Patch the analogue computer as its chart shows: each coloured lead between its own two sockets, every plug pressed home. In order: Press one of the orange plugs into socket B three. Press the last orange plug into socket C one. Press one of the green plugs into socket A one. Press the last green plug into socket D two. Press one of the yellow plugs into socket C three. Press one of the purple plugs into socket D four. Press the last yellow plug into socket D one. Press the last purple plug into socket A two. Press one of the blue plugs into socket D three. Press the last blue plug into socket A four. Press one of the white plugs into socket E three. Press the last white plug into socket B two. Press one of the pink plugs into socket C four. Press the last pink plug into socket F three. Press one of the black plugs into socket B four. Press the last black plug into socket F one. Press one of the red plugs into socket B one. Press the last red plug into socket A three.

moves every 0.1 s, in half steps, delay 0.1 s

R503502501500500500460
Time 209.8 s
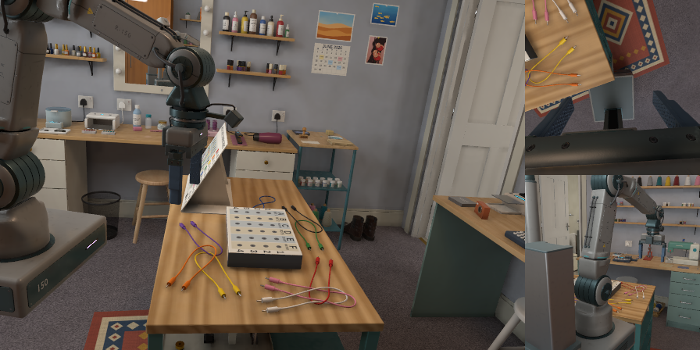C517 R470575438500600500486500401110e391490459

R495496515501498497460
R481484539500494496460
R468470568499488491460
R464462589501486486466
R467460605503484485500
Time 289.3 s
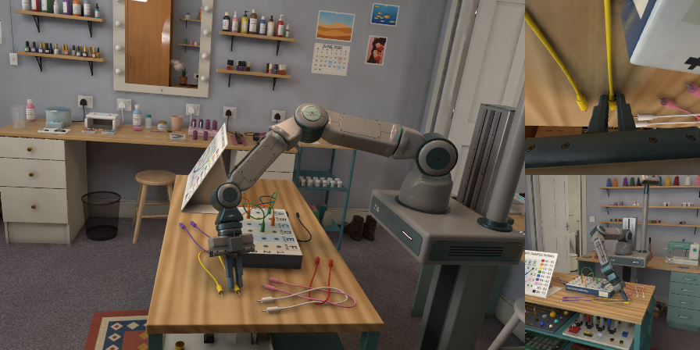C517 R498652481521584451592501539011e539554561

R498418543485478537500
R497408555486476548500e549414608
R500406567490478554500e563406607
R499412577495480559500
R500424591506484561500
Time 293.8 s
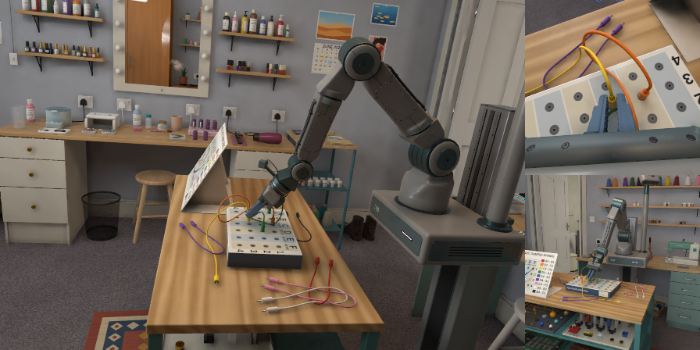C517 R502633557441580513519499598011e562505532

R504510500499500494500
R502510499502500508500
R502510499503500510500
hold
hold
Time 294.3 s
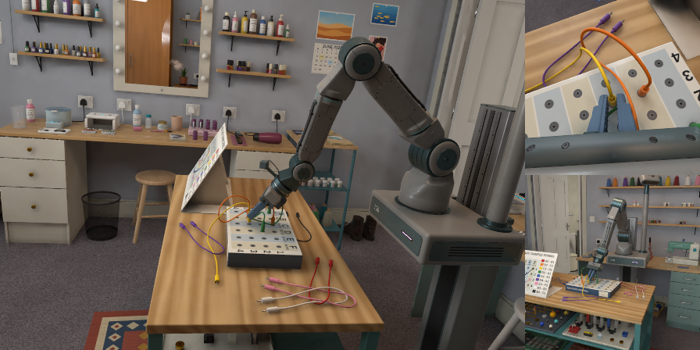C517 R503634557440579513519499598011e561506531

hold
R500514500501500502490
R500524500500500504500
R500532500500500504500
R502536499501500502500
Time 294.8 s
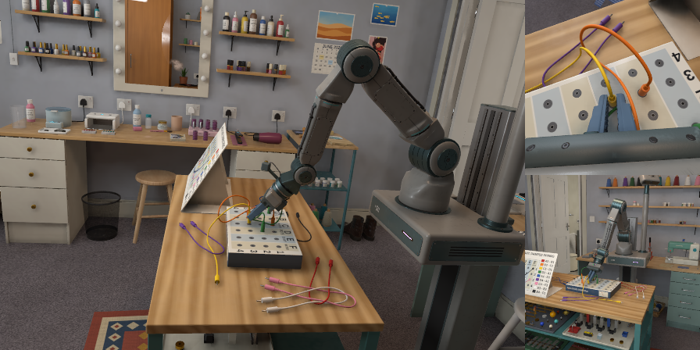C517 R503635557435575513519499598011e560508530

R502536499
hold
R499516498
R499510498
hold
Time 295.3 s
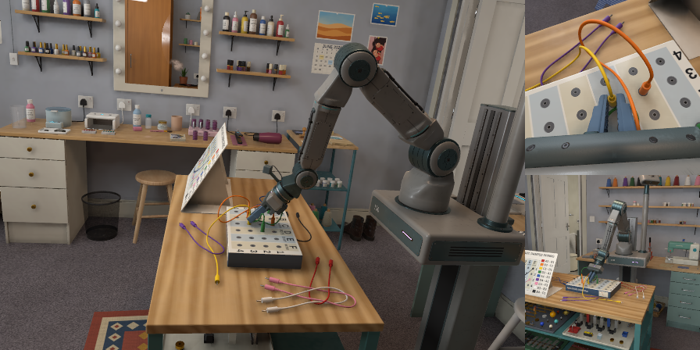C517 R503636557435575514520499598011e559510529

hold
R498508501499498498510
hold
R497506499
hold
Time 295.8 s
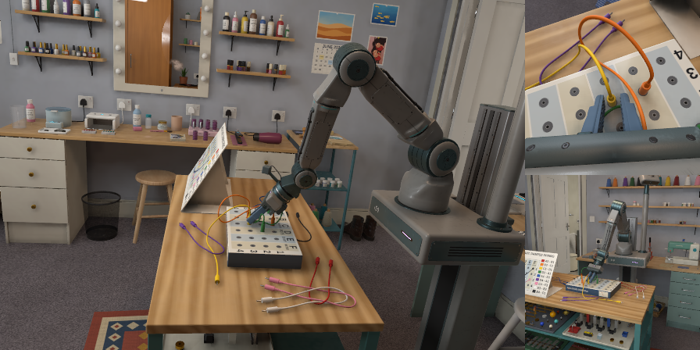C517 R503637557436576513519499598021e559509530

R501500497
R516480495
R533456492
R543434491502500499500
R541422490502498499490
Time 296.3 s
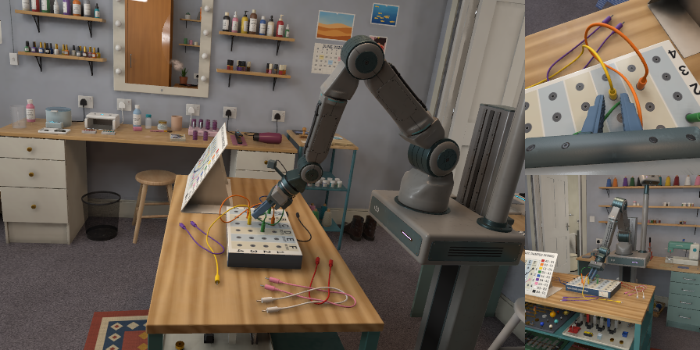C517 R509628556436576513519499598021e567500530

R507414489507488500490
R467414491515474503492
R429430493524462497494
R407450496533454492500
R402470499538452489500
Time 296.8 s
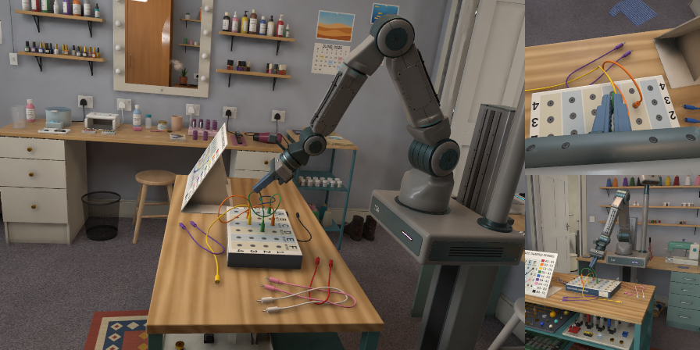C517 R500608553436576509492482598003e579489533

R402474502538454489500
R399474506541454490500
R402480511543454491500
R413484510545456490500
R423486508547458489500
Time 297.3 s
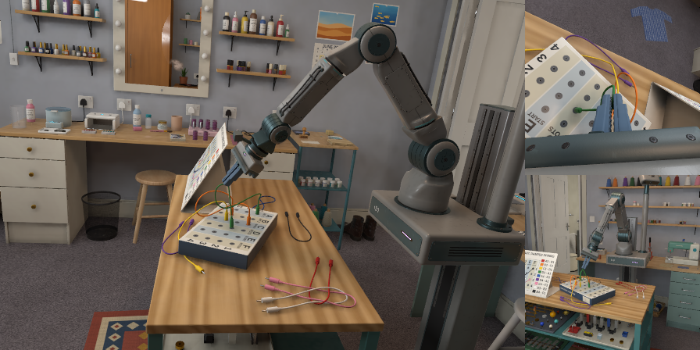C517 R477606553443581511449454573003e570496540

R436480505547460489500
R449496500549460485500
R453510500550462482500
R463514501549464481500
R473510505549466481500
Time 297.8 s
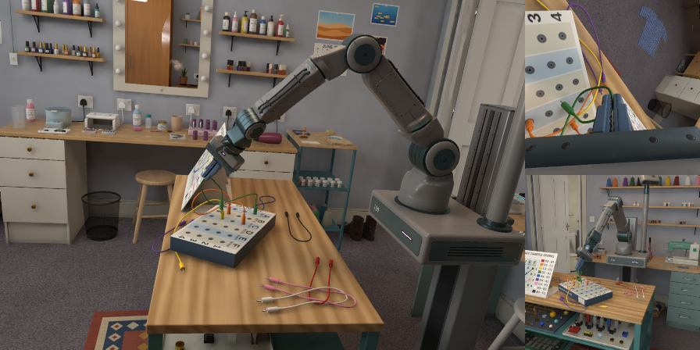C517 R464605555449581528422442525003e562504539

R479510503549466481500
R480518502551468480500
R481526504551470477535e484526470
R483536503550472475500
R481548504550472475500
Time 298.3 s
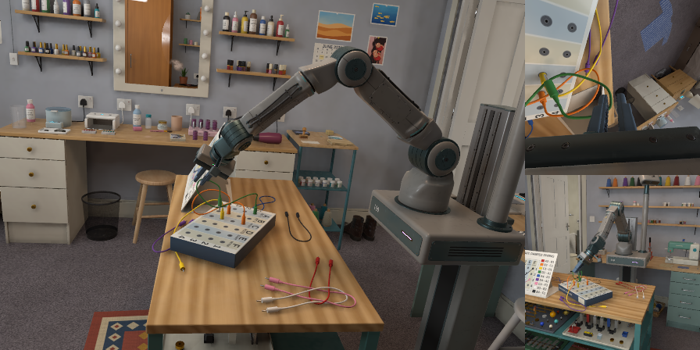C517 R460610556454574549411461475038e555514531

R479566501550474475500
R478580502549476476500
R476588503540480481500
R478586502531484486500
R481576499520488491500
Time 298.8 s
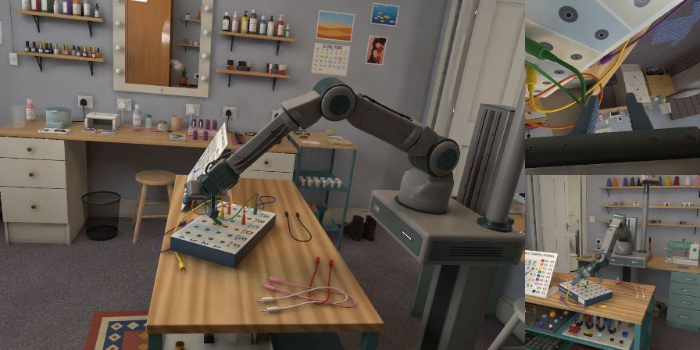C517 R455630556455560567415494448038e546537522

R486562499512492493500
R489536502
R493516500
hold
R497504499500500500500
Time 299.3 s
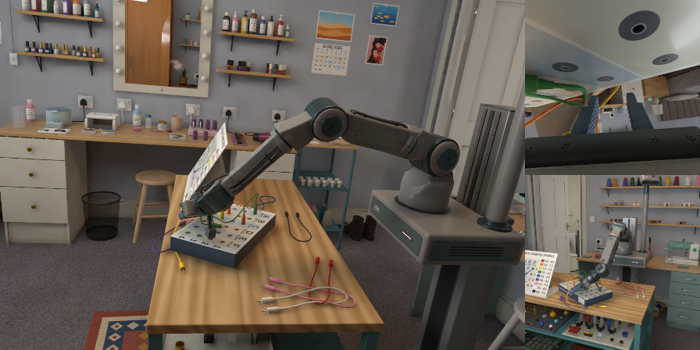C517 R454638556455557568417500445038e543546521

hold
hold
R497502499
hold
R495502499
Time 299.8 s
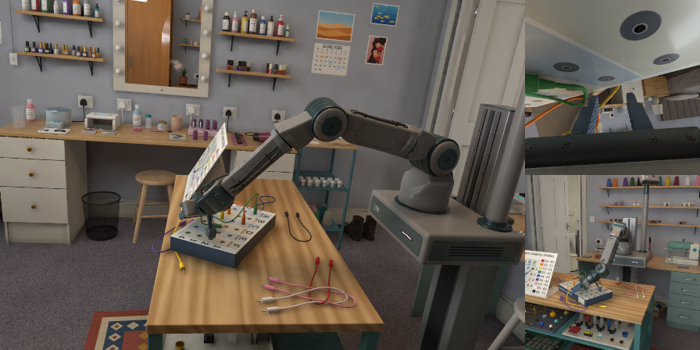C517 R454638557455557568417500445038e543546521

hold
hold
hold
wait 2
R508486482
R521468465
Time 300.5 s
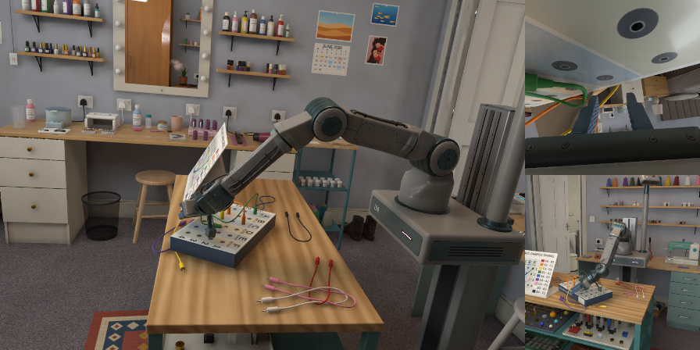C517 R454636555455557568417500445038e544544520

R526454457499500498500
R522448462495500496500
R514434476489500493500
R508418486483502487483
R503410494477508485500
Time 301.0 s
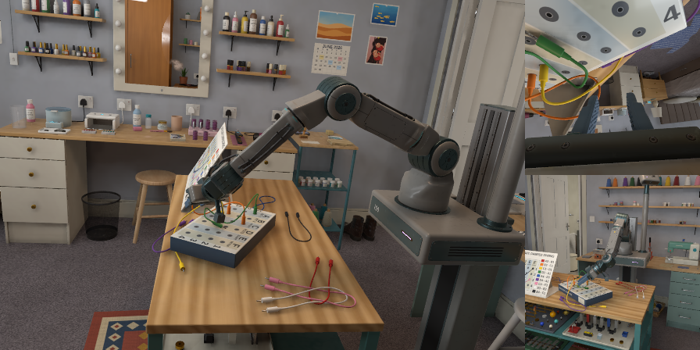C517 R460619547458564564417500445026e550527521

R498414497475518485500
R497432499476536486500
R498452501474550487500
R507478500473556490500
R514492501475560494500
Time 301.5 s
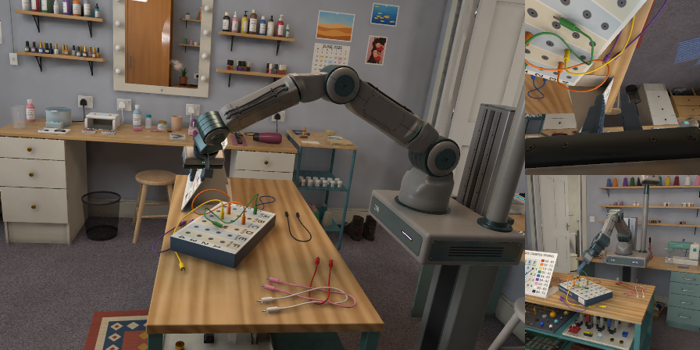C517 R461602546486582556403499477021e548525532

R521500499477560497500
R521506497477560500500
R524508497476560503500
R521510497477560504500
R514510496478558506500
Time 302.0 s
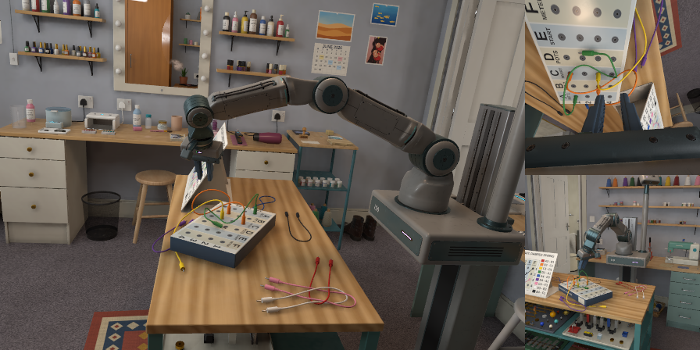C517 R468602546510592539404499527021e545531536

R504512495478558510500
R495510496479560512500
R486508496480560514500
R472510496482558517500
R463508496485558518500
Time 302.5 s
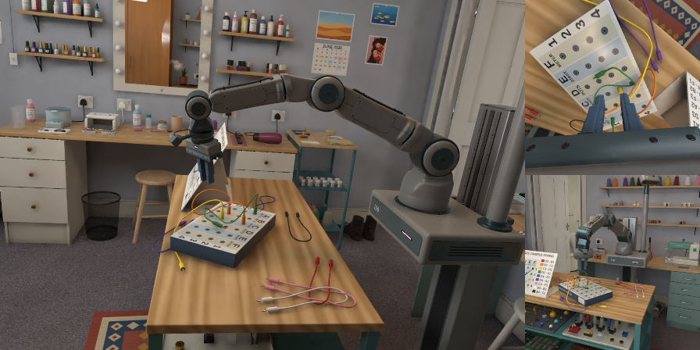C517 R467604545513599511437499577021e544531545

R451508496486558520500
R442508497489558520500
R434508499493560523500
R433512500494560525540
R436524501496558525540
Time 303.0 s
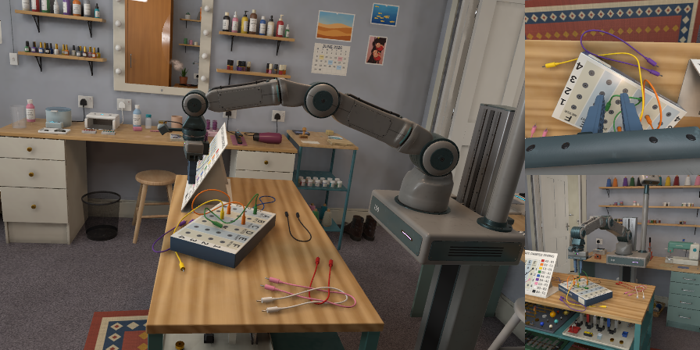C517 R453606544495600500487499599030e542537546

R441540502500558523540
R450562502501552521530
R463580501501544518500
R479578503504532514500
R488564503503520510500
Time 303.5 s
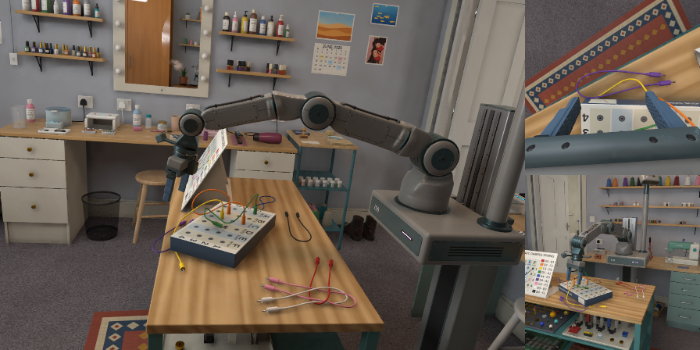C517 R444622545479597507531500595090e540544542

R493536500502510503500
R494516501
hold
R496504500
R495504499
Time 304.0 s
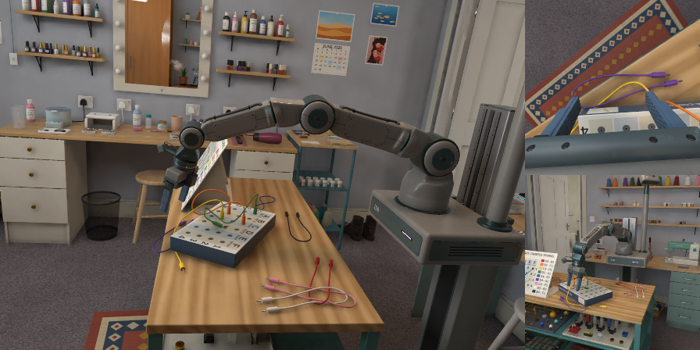C517 R444626545477597509535500593090e539546541

hold
hold
hold
R493504500
hold
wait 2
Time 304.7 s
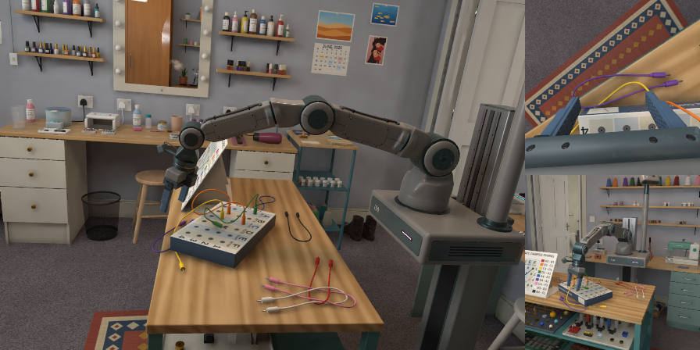C517 R443626545478597509535500594090e539546541

R498530497
R503558494
R505570492
R503564494
R501558495
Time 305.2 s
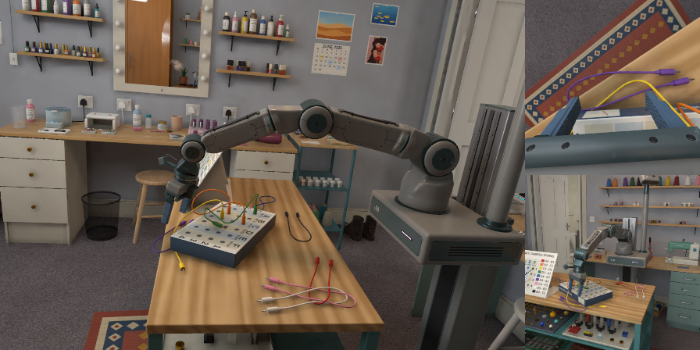C517 R445638544478597509535500594090e539550540

R498552497
R501544497
R502534496
R511520491500498500500
R516510488500494500500
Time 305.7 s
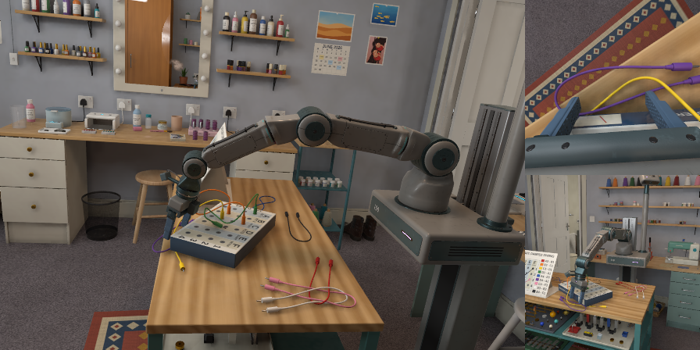C517 R448648543477597509535500594090e538553539

R520502483500492500500
R527504479500490500500
R535506477501486497500
R538506478501484497500
R536508479501482497500
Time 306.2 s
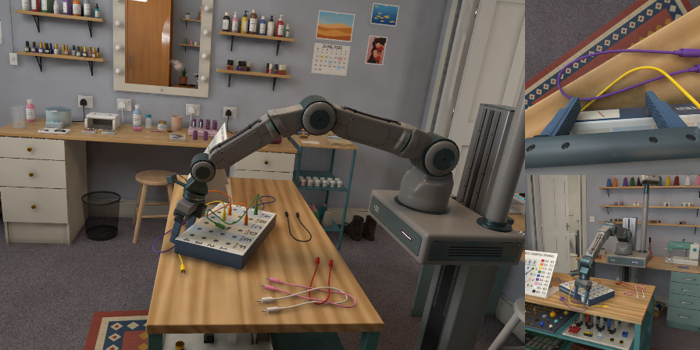C517 R453647538475597507528500596090e540544537

R539510479501484497500
R540510481501486497500
R541510483501484495500
R543510482501484495500
R543510482502484496500
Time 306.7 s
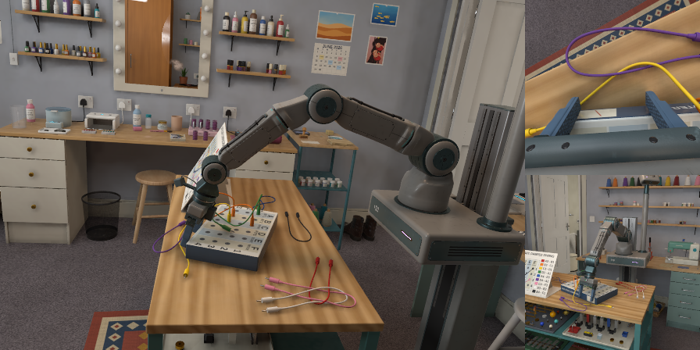C517 R461647533474597504518501598090e543536535

R543512482502482496500
R545512485501484495500
R547512486501484495500
R546512487500484496500
R547512486501482495500
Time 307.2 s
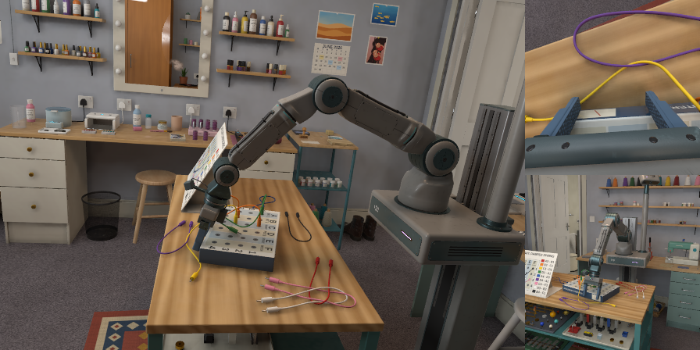C517 R469647529474597501507501600090e546529535

R548512488502484496500
R551512491504484495500
R551514491501484495500
R552514493501484495500
R550512494504486495500
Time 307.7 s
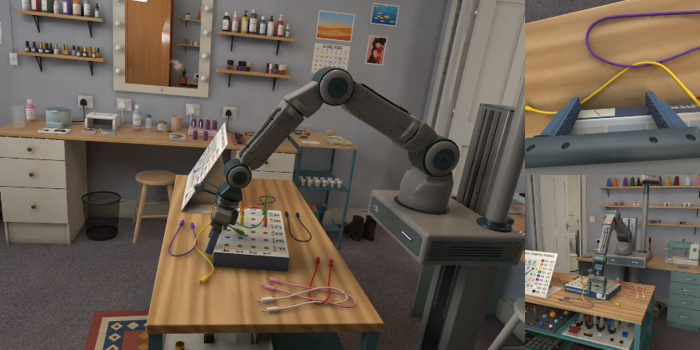C517 R477646525474596498496501600090e548524536

R533502497504488495500
R515488498
R501462502
R496436500e530446519
R493422500e535440521
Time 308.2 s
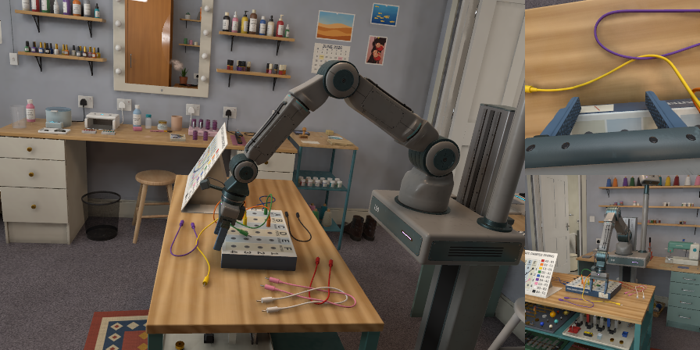C517 R480640525475597498491499600090e550520536

R493418500e540438513
R496426498e540444509
R497444499e535456508
R497472502e524470505
R496492500
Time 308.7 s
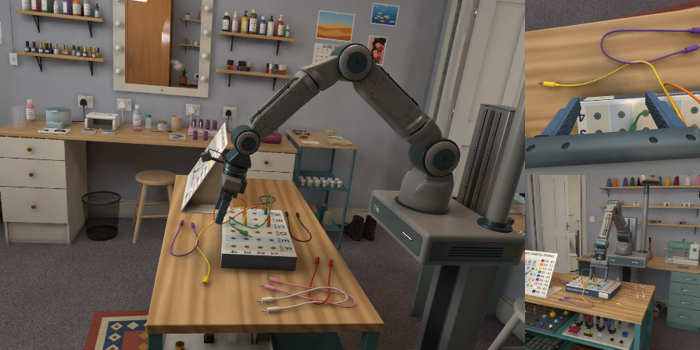C517 R480621525475597498490499600090e558508539

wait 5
R498504501
hold
hold
hold
R504490507501504486460
R511476515502508471460
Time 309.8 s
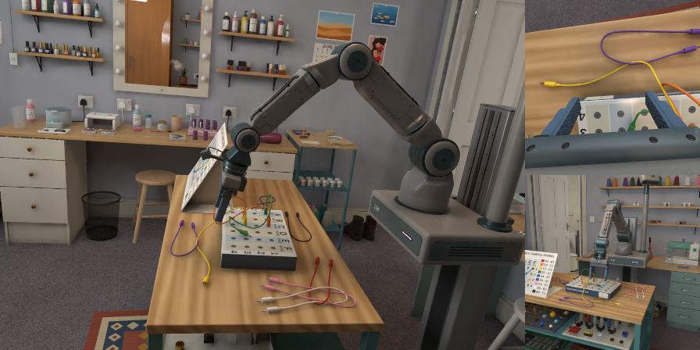C517 R480621525476597498491499600090e558508539

R515482521501512458460
R519500524502514448471
R520518526502516443500
R519530524499518443517
R519534524497516444500
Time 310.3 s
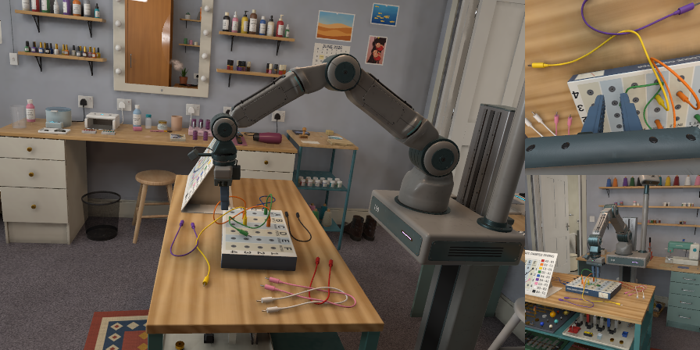C517 R486619531520598500503500600021e547524543

R518534522496514449500
R513532518496512458500
R508526514496510470500
R502516508497506483500
hold
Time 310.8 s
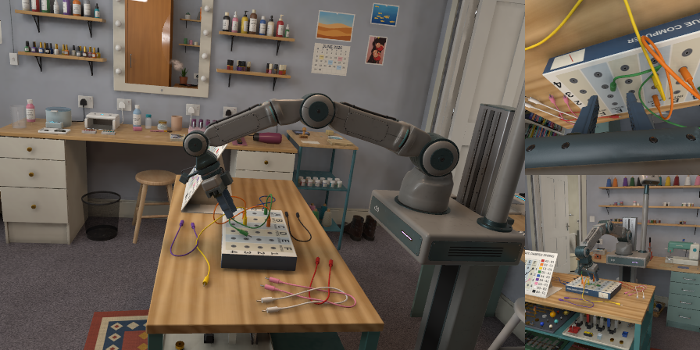C517 R490625536554584492515500599038e539547546

hold
hold
hold
hold
R493504500
R492504498
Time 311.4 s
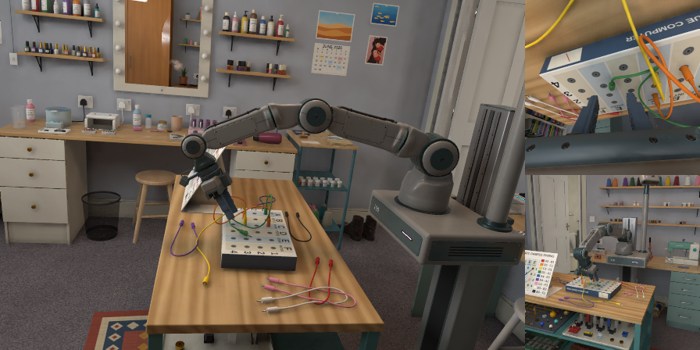C517 R490625536555583491515500599038e539548546

hold
hold
hold
R517516497501504497490
R538530494501508497500
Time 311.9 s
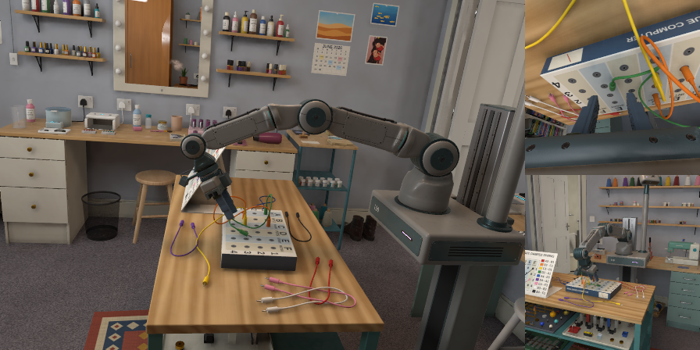C517 R492627535555583491516500599033e539547546

R540538493501508497500
R528540493501508497500
R511544496
R500542500
R496534500
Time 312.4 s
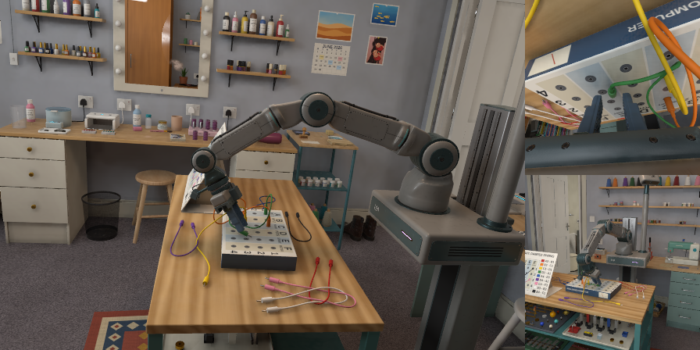C517 R499637534556582489521499598028e539545547

R493524500
R495514499
hold
R496506500500500500472
hold
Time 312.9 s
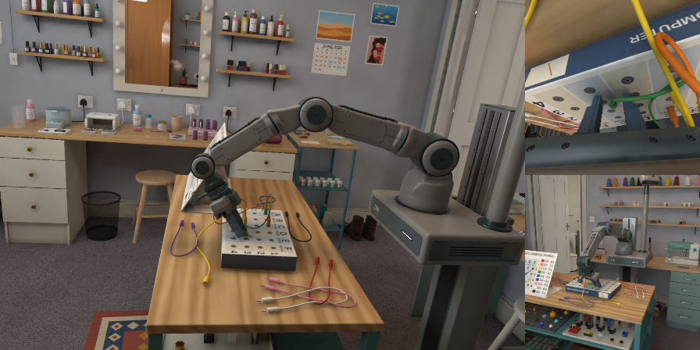C517 R499639534556582488521499598028e539547547

hold
hold
hold
hold
R498476501501500502500
R498446501501502506500
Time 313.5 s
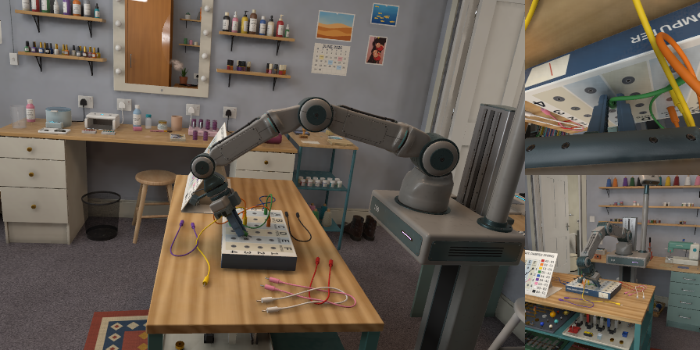C517 R499637534556582488521499598011e539545547

R502422503505510520500
R508420505509518532500
R512434509514524543500
R513456511517526548500
R513470513519526549500
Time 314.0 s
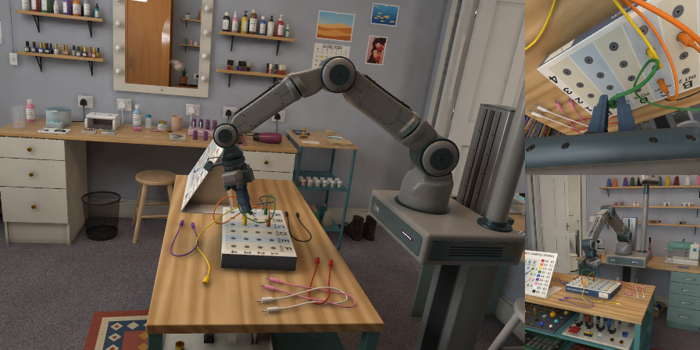C517 R501619536525596490538499593011e555511547

R513478513522526550500
R514484515526528548500
R515488517529528546500
R513494518531528545500
R513500518534526542500e566476392
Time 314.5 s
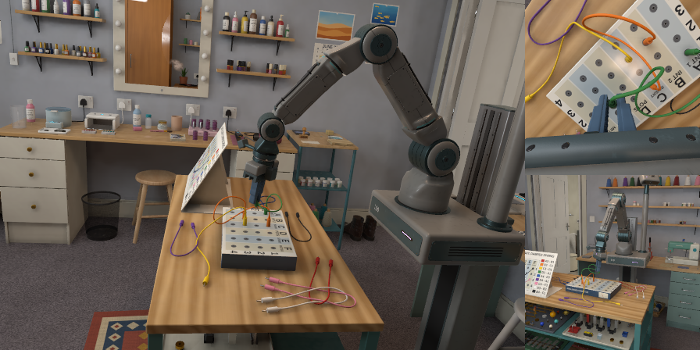C517 R506614541482597514560500580011e574493531

R512514516534524538500e551506370
R508528514532524535500e540540347
R501540509528520528500e529564348
R498546504521514520500e520576368
R496536505513506511500e515556415
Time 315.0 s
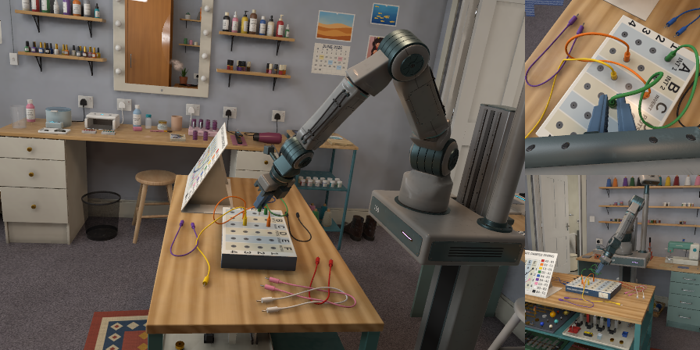C517 R508621544462582543575500567011e581505497

Re513522462
hold
hold
hold
hold
